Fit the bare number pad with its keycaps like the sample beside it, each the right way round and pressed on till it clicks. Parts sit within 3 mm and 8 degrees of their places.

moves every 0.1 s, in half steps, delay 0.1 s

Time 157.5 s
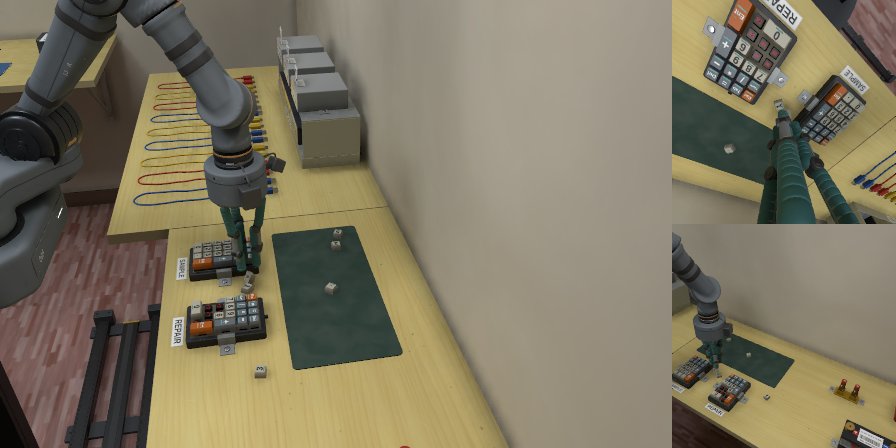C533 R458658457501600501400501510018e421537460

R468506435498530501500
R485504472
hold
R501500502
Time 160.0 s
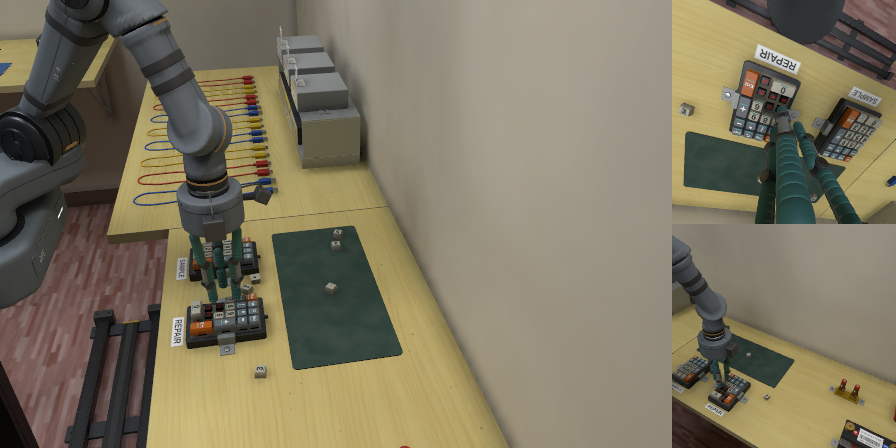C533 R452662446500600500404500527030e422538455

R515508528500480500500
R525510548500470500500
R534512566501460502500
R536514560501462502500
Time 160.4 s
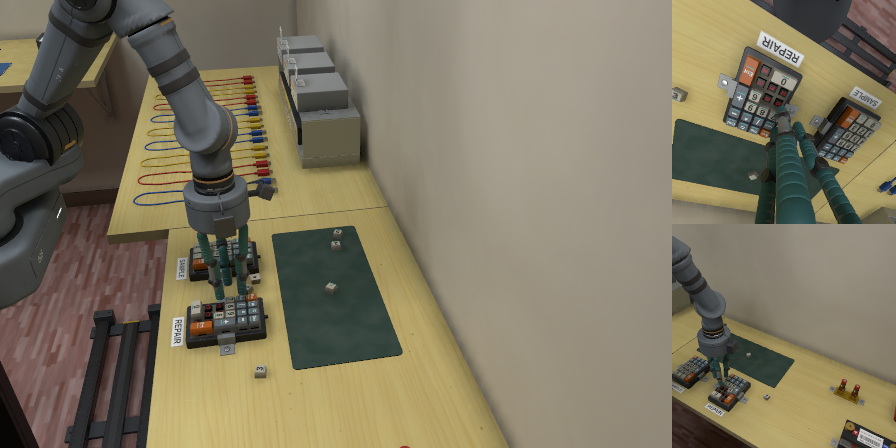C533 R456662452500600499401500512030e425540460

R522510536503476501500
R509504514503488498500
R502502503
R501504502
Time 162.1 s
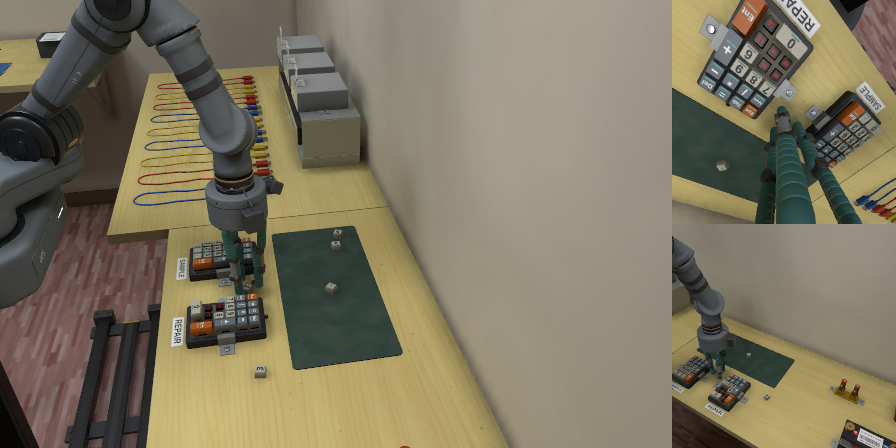C533 R460668459500600500400500494030e430544462

R500504500500500500488
hold
R500500500
hold
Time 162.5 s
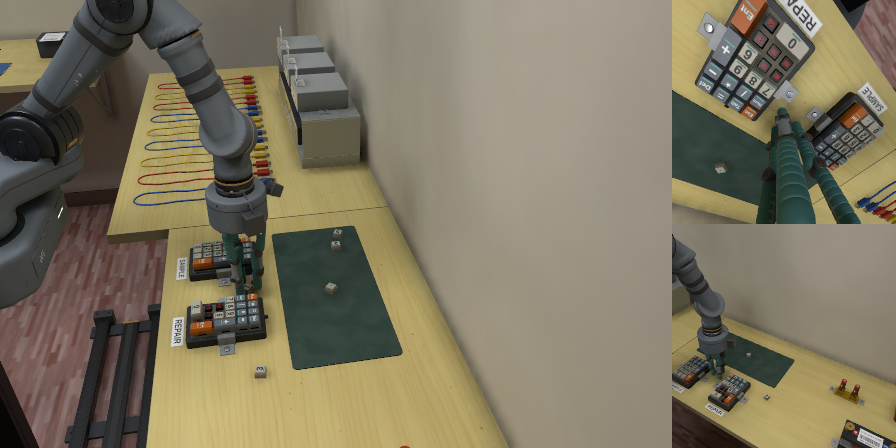C533 R460669459500600500400500494021e430544462

R500498500
R500482500
R499466498500498500500
R488456489500488500500
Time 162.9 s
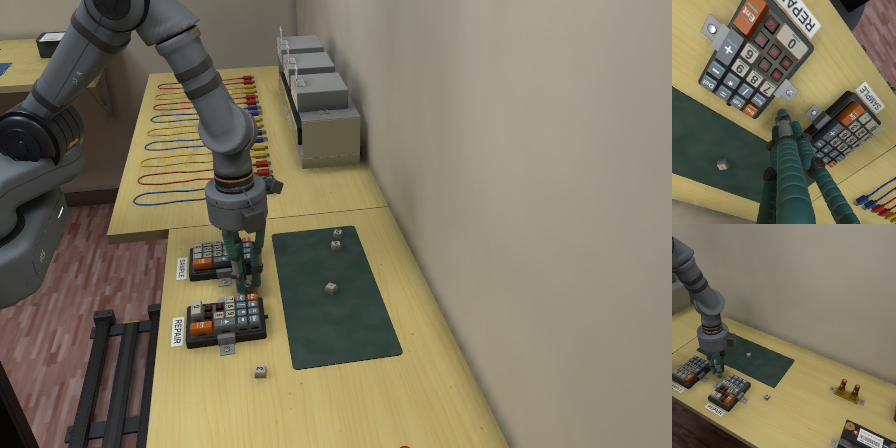C533 R460665459500600500400500494020e427542462

R477456474500472500500
R463468457500452500500
R452484443499438503500
R452496443499440503500
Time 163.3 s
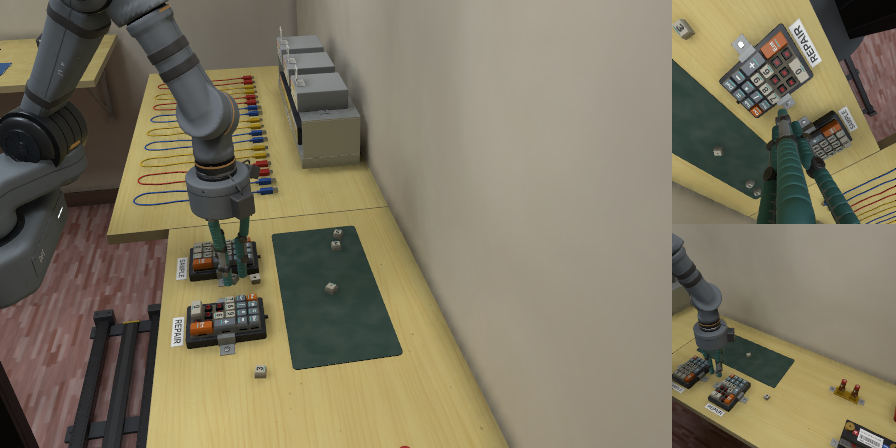C533 R452658450501600500408501461020e420535457

R457502451499448503500
R471504469498462501500
R484506482498478501500e496506493
R493508493498490501500e499506498
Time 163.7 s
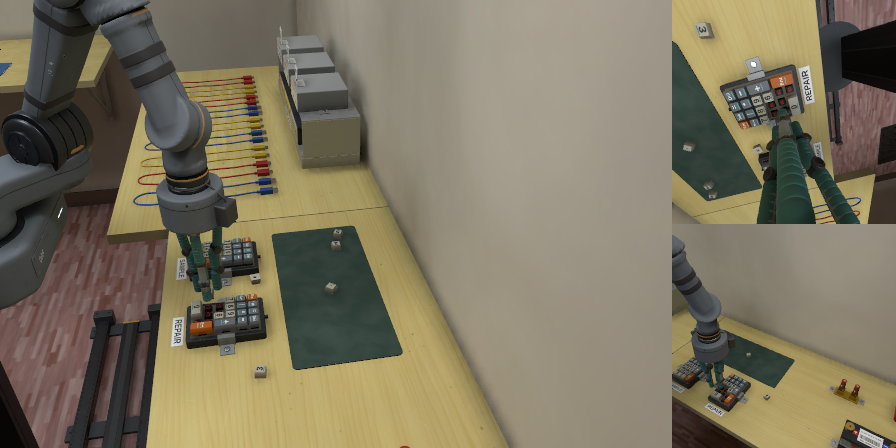C533 R446658442500600500423500436020e417534453

R497508499e503508501
R502506499e501506502
hold
hold
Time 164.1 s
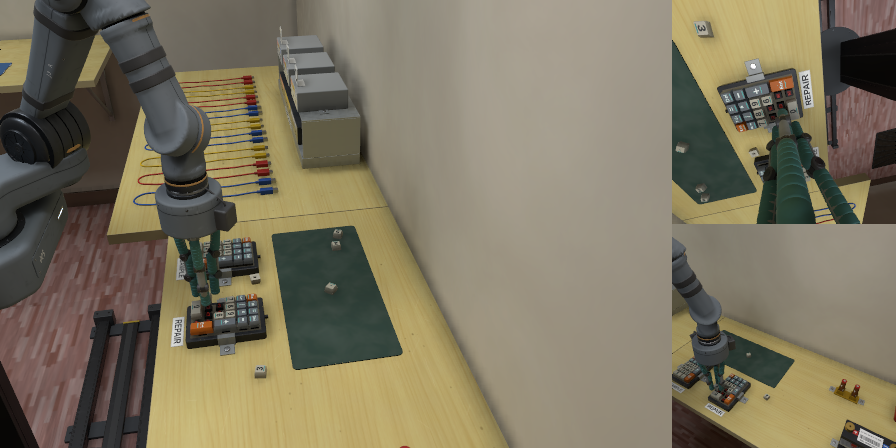C533 R445660442500600500424500435020e418535453

hold
R500502500501498502500
R501504502
R501506502
R500508500
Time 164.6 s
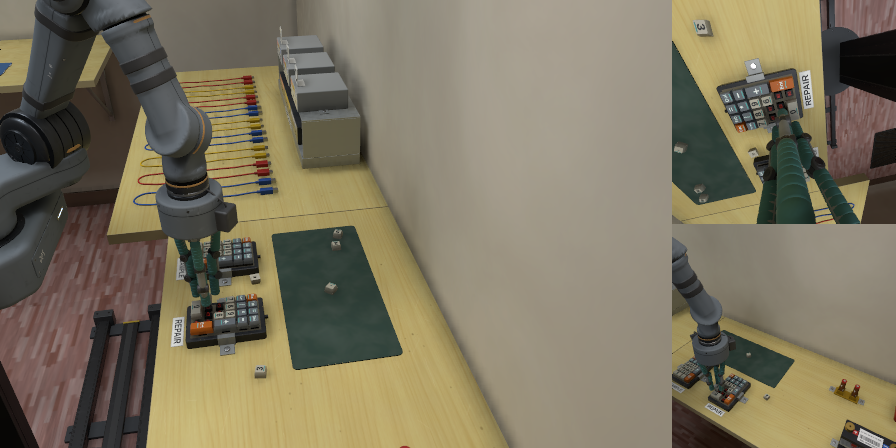C533 R446660442499600500424500435020e419535452

R500508500
R500506500
R500504500
hold
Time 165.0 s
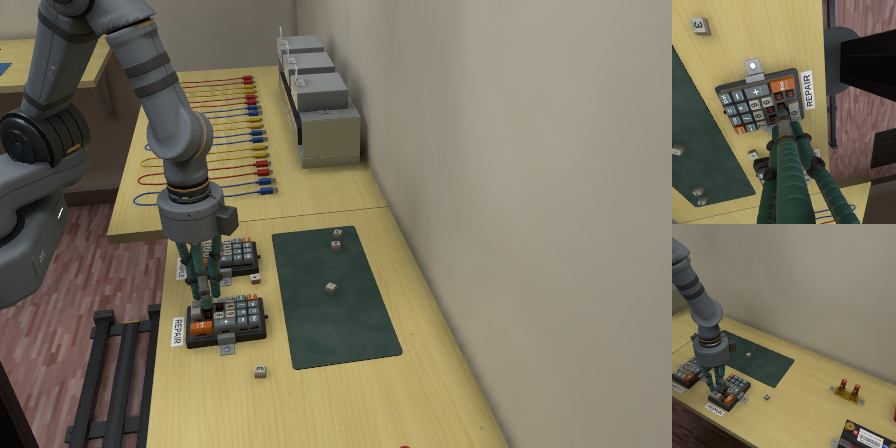C533 R446662442500600500424500435020e420536452

R500502500
R500502500500500500510
hold
R500500500500500500504
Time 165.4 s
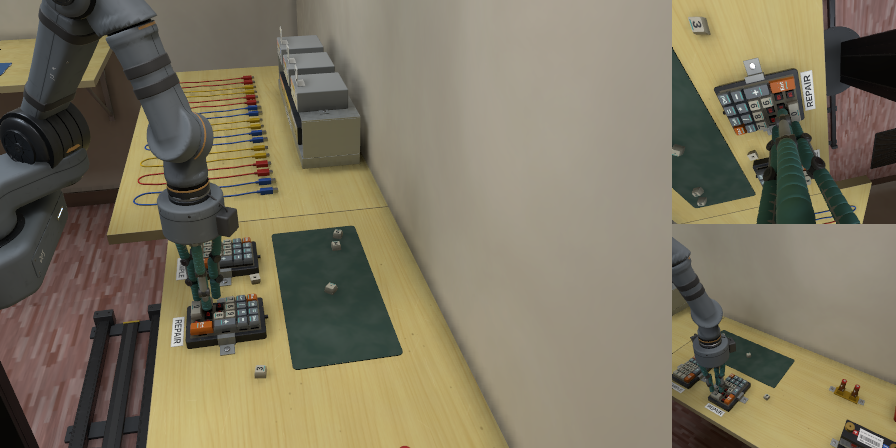C533 R446662442500600500424500435025e420536452

R500496500
R500494500
hold
hold
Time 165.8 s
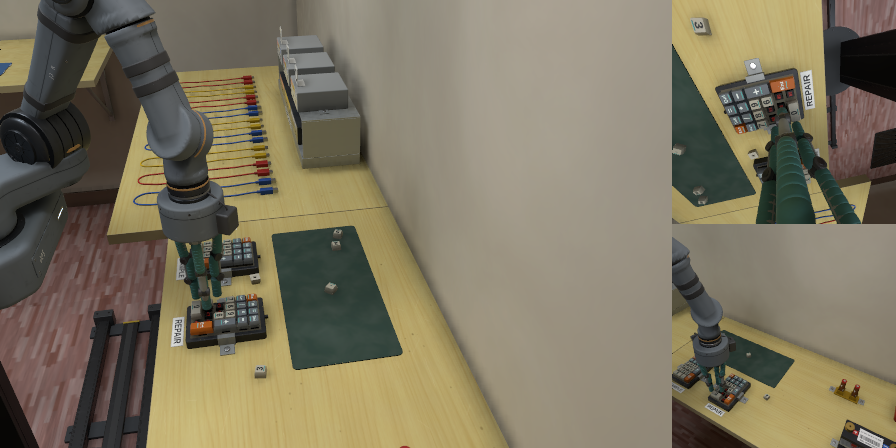C533 R446661442499600500424500435025e419536452

hold
R500500500500500500482
hold
hold
hold
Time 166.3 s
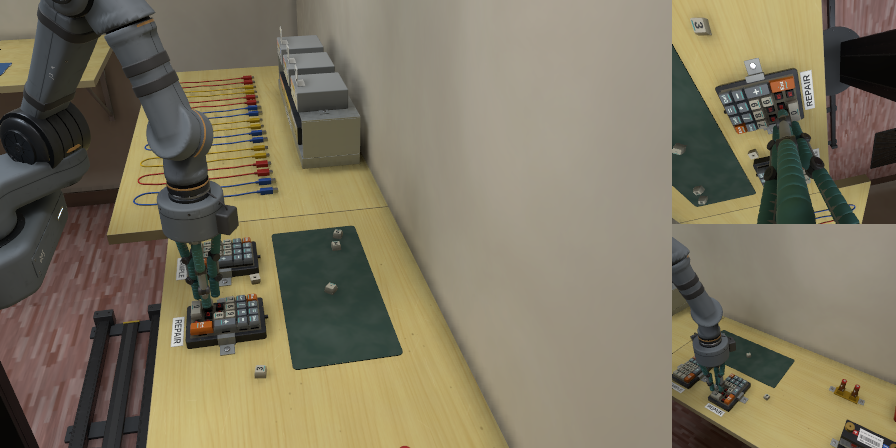C533 R446661442499600500424500435010e419536452

hold
hold
R499502498
R501508497
R501512497
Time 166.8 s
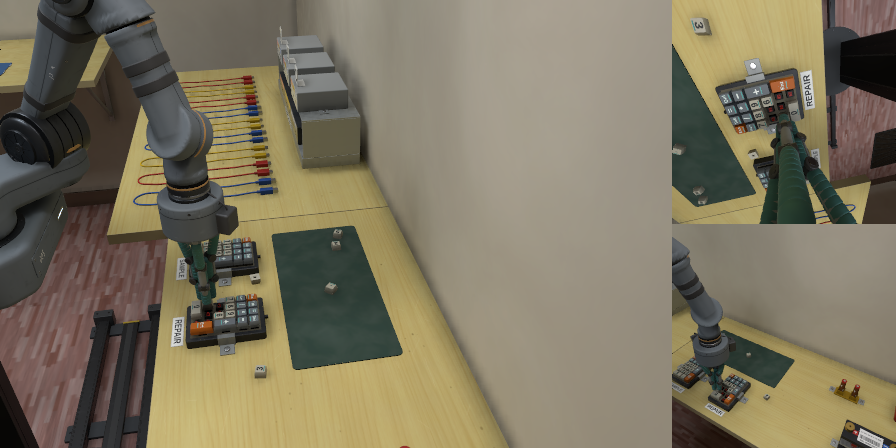C533 R445662442500600500424500435004e420536451

R501514497
R499516498499500498497
R500518500
hold
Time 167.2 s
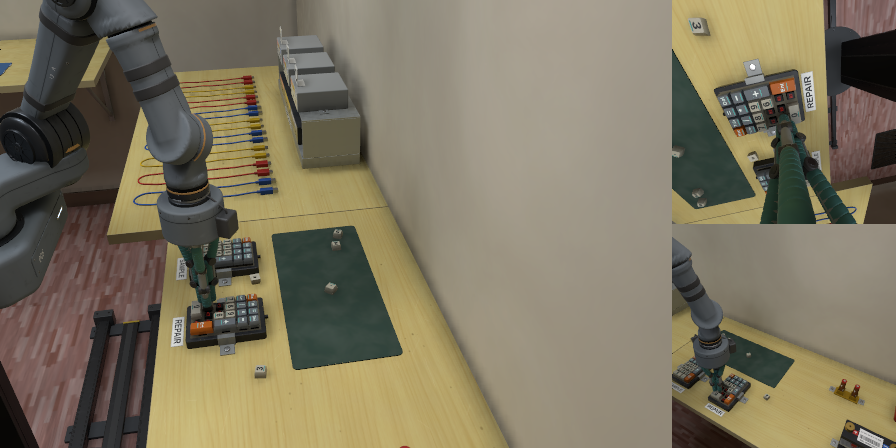C533 R446663442500600500424500434002e420536451

R500520500
hold
hold
hold
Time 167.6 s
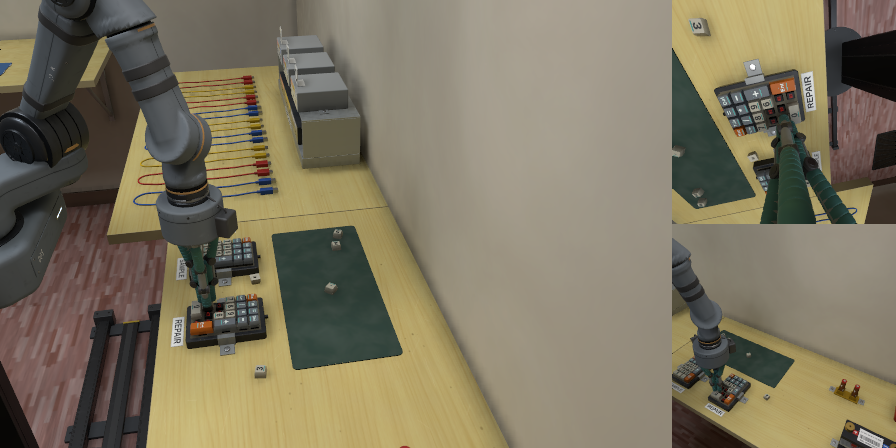C533 R445663442500600500424500435002e420536451

hold
R500502500
R500488500501500502523
R500480500500500500500
R497480499
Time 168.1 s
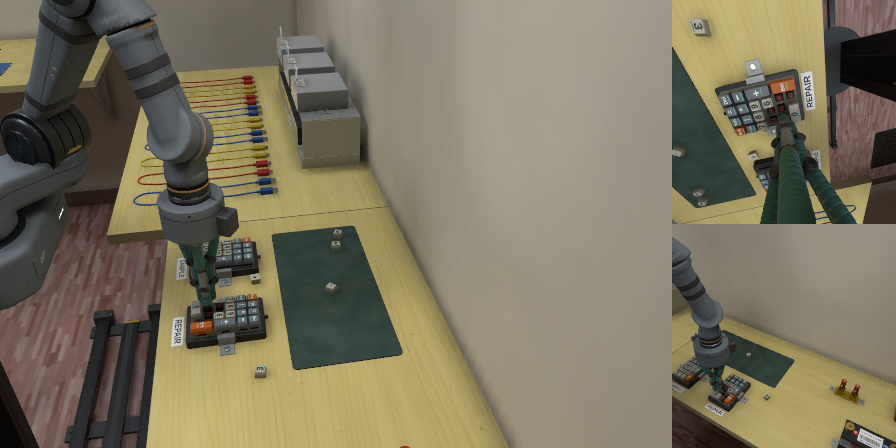C533 R446660442500600500424500435007e419535452

R498490501
hold
hold
hold
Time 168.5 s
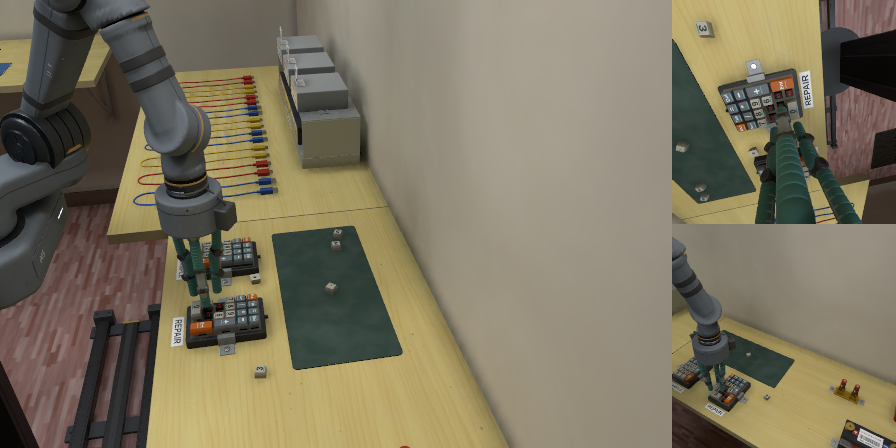C533 R445659442500600500424500435029e418534452

hold
hold
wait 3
R501500502
R512500516500498500500
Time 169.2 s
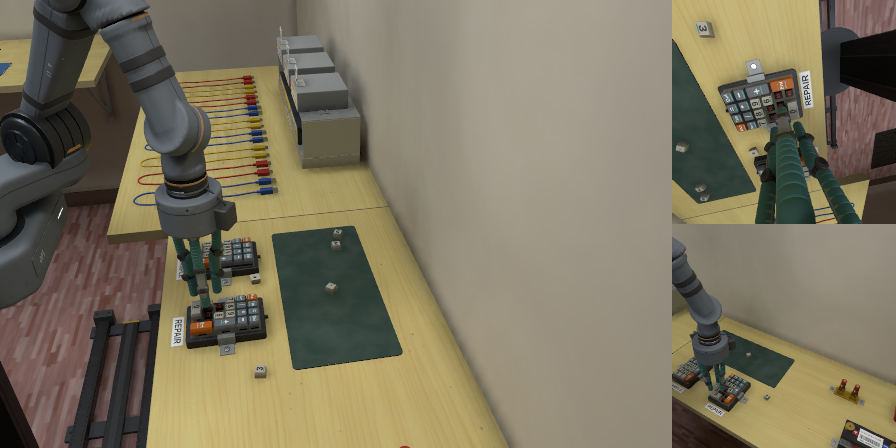C533 R445659442500600500424500435029e418534452

R525502536500494500500
R544510562500490500500
R560518583500486500500
R558524584500486500500
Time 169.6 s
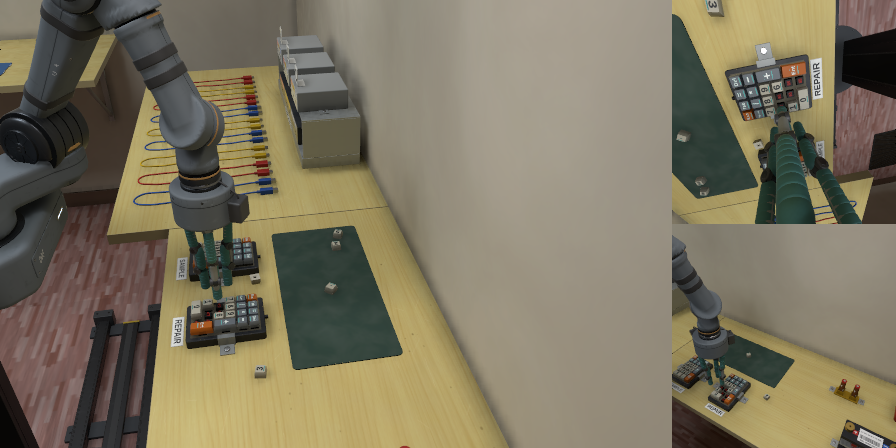C533 R453661452500600500428499431029e423538460

R549522571502488499500
R534516547502492499500
R520510528502496499500
R509506514
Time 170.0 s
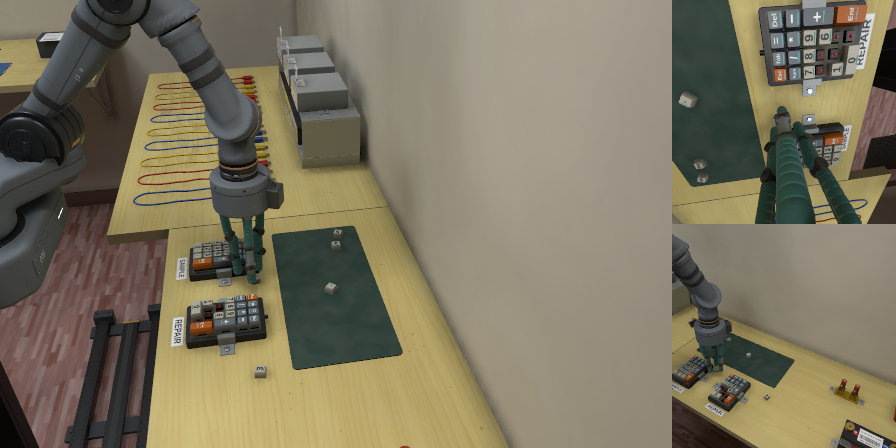C533 R462665465499600499434499425029e429543466

hold
hold
hold
R502506499
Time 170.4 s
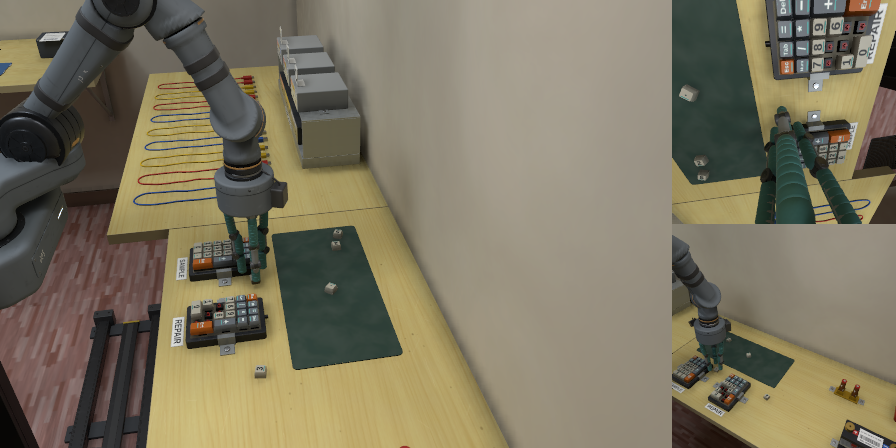C533 R462665467499600500434500425029e429543466

R502512499501498497500
R502514499
R500514500500500500500
R500510500
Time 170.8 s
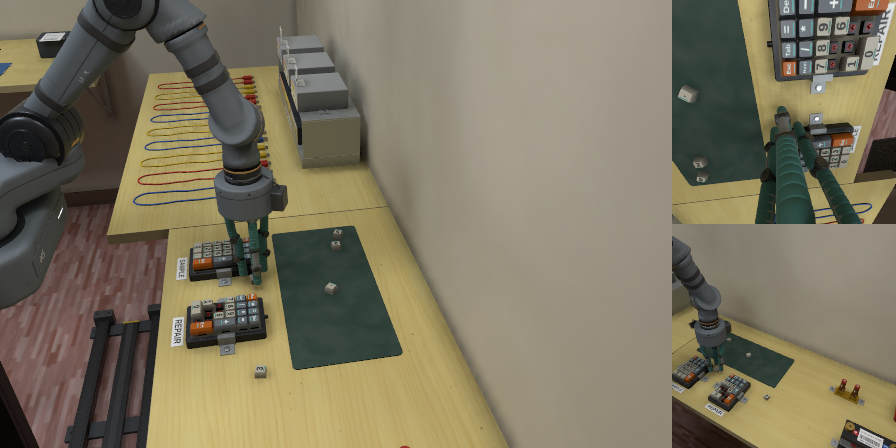C533 R463668466500600500434500424029e431544466

hold
R500502500
R500500500500500500489
R500500500
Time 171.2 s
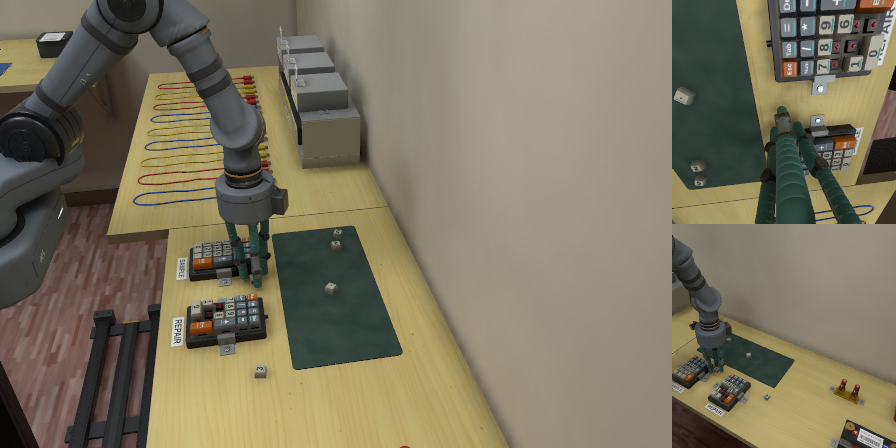C533 R463669466500600500434500425029e431545466

hold
hold
R500498500
R500482500
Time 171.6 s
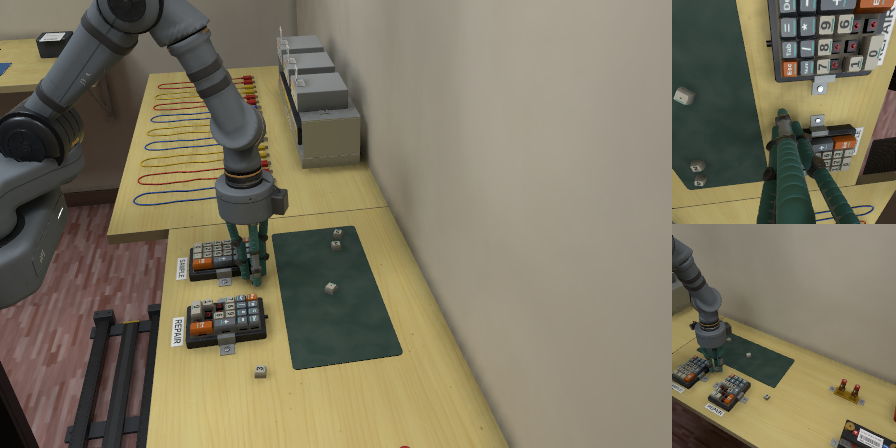C533 R463669466500600500434500425021e431545466

R503468501
R521474508
R546488516
R570506524
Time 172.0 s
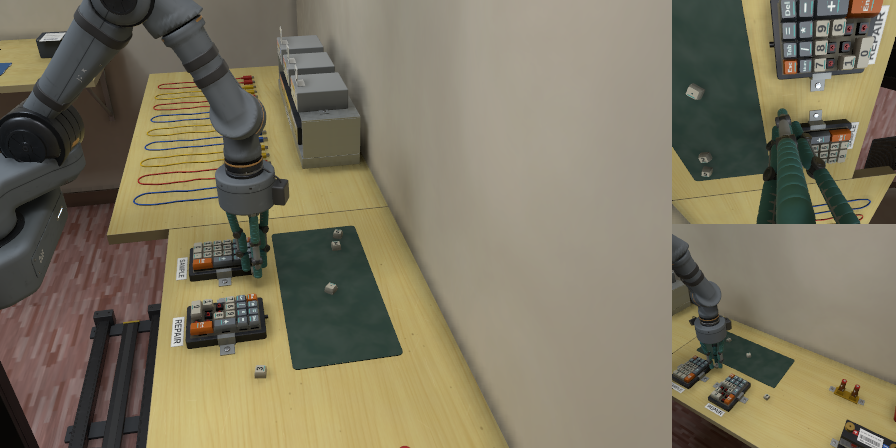C533 R466663468500600500434500425021e431543467

R580518530
R562518523
R536512513
R515508505
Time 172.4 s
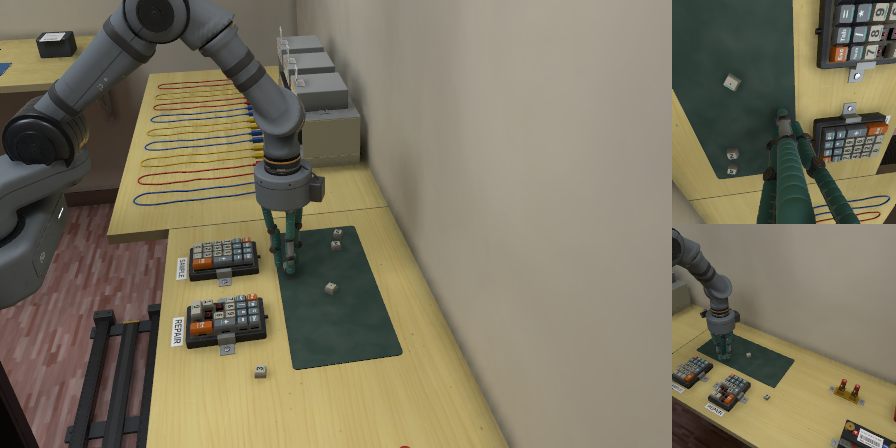C533 R480667473499600500434499425021e440550469

R504508500
R500506500
R500504500500500500510
R500502500500500500509
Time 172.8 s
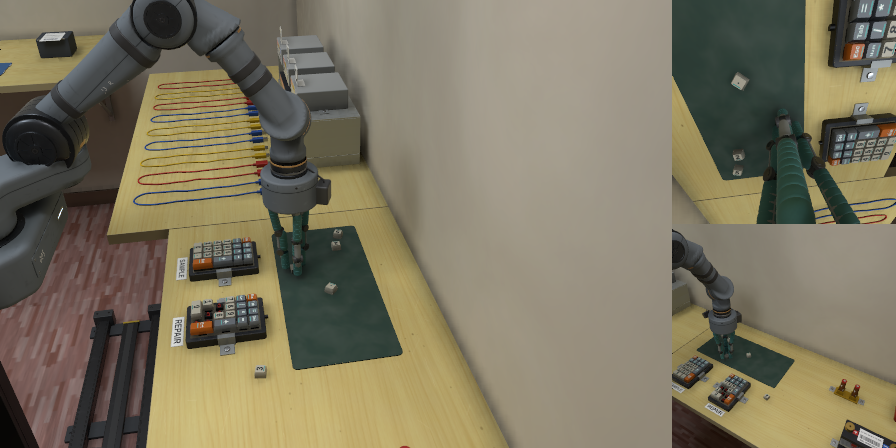C533 R481668473500600500434500425021e441551469

hold
hold
R500498500
R500486500
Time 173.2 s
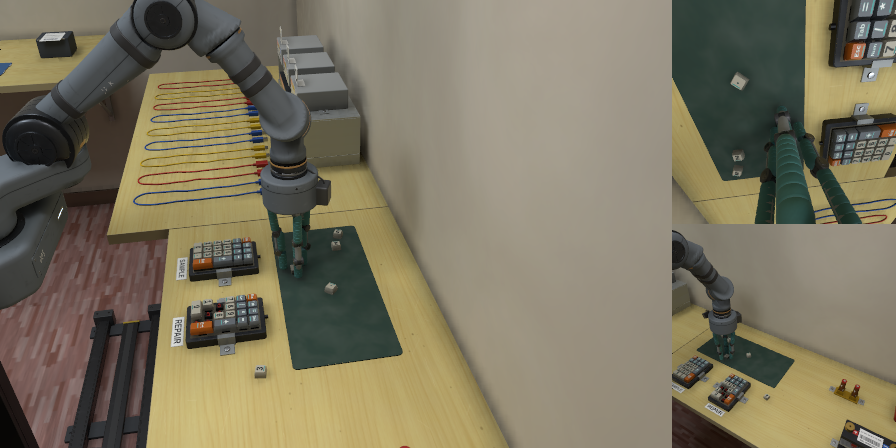C533 R481668473500600500434500425030e441551469

R500476500
R500482500
R500494500
hold
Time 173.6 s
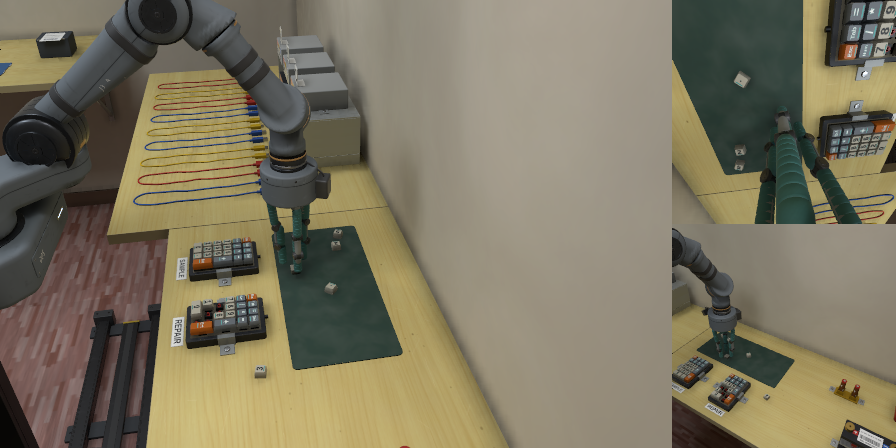C533 R481665473500600500434500425030e439549469

R500500500
R500500500500502500500
R502498499500512500500
R504496500500528500500
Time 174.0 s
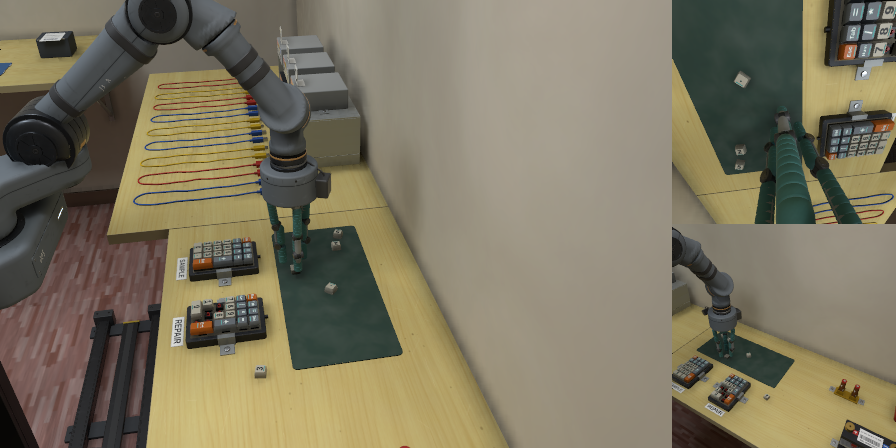C533 R481665473500600500433500426030e439549469

R507498500500546500500
R507500500500562500500
R507500500500562500500
R507500500500552500500
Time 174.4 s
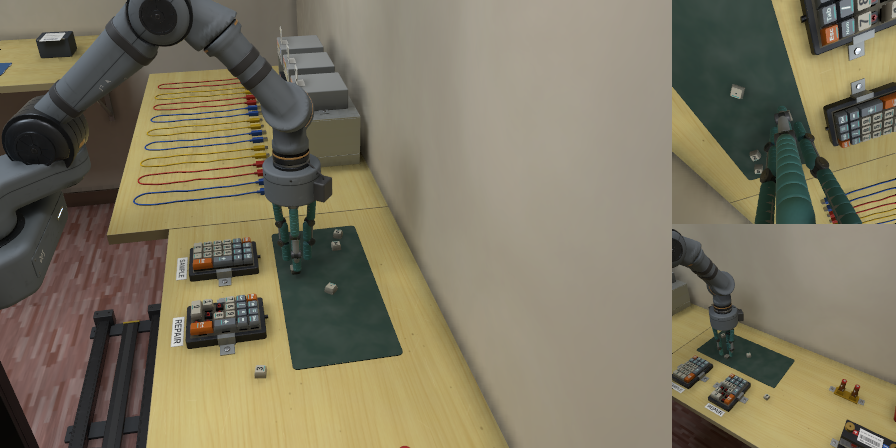C533 R483664473500600500410500456030e440550469

R506502501500536500500
R503504501500520500500
R502504499500508500500
hold
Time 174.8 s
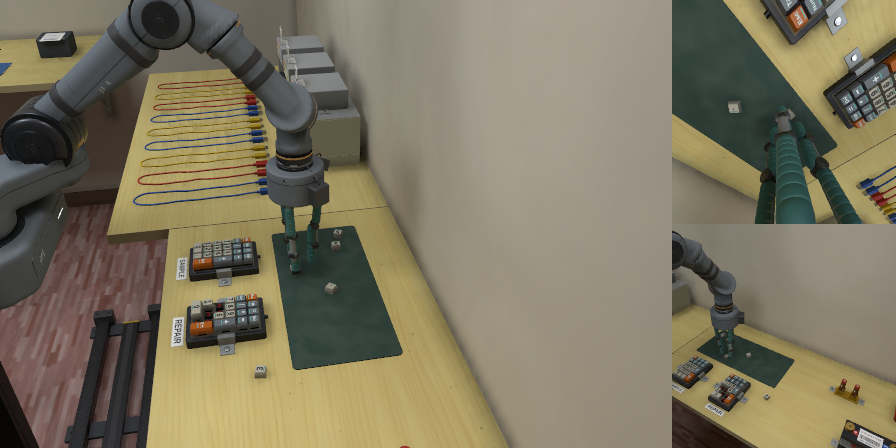C533 R484665473500600500402500478030e440551469

R500500500
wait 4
R498500501
hold
hold
hold
R500506500499502498500
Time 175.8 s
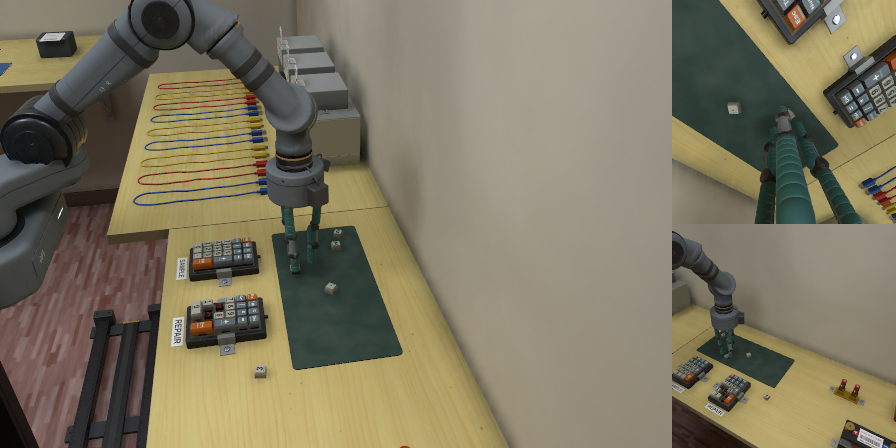C533 R483665473500600500402500478030e440551469

R503512501
R501516502500500500500
R500514500
R502508499
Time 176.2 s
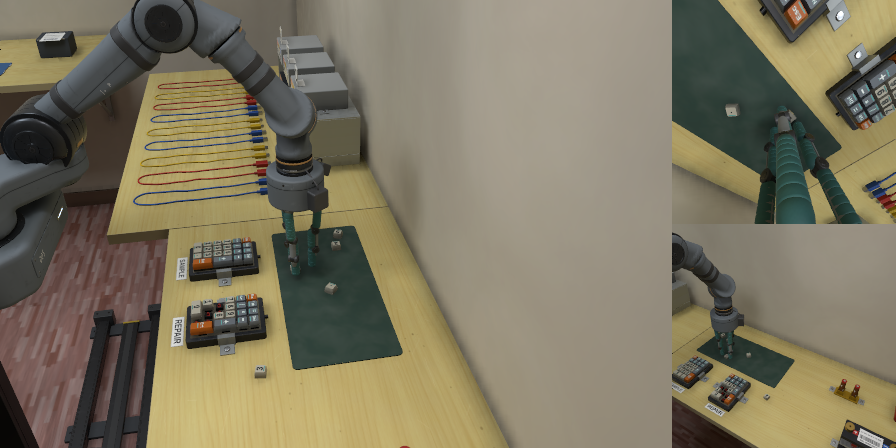C533 R484668473500600500402500479030e441553470

R500504500500500500489
R500502500
hold
hold
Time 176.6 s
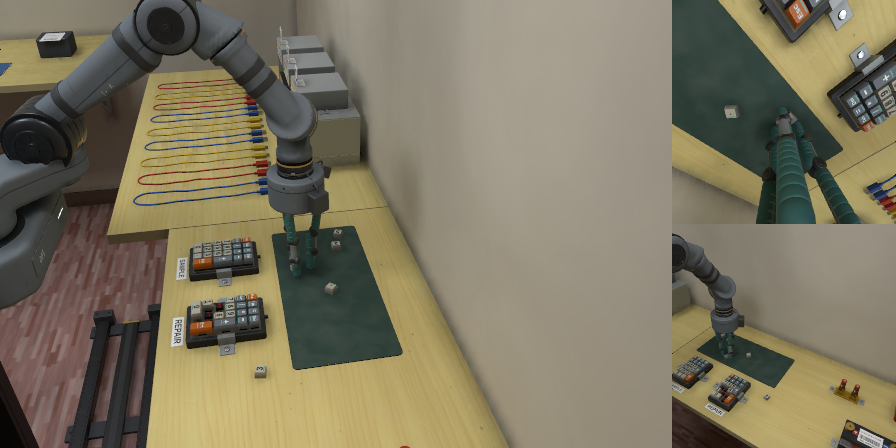C533 R484668473500600500402500479023e441553470

hold
R500496500
R500490500
R500488500500500500507
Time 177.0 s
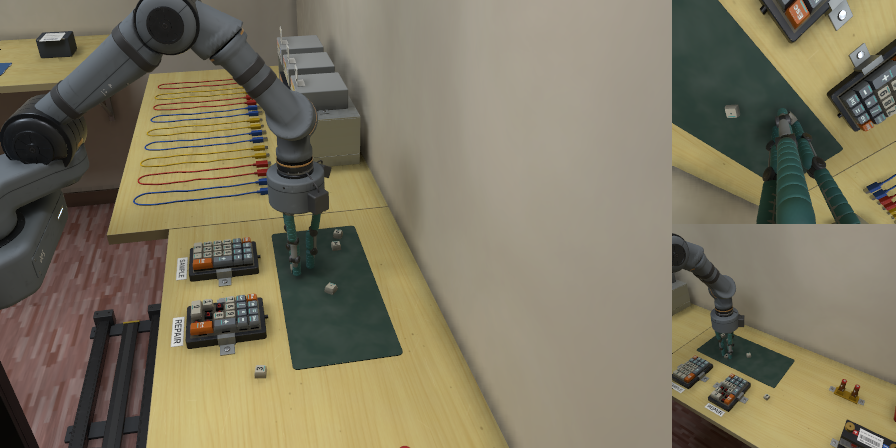C533 R484667473500600500402500479022e441553469

R500488500
R501490502505496497500
R504496502513490494500
R507498503521482489500e492496472
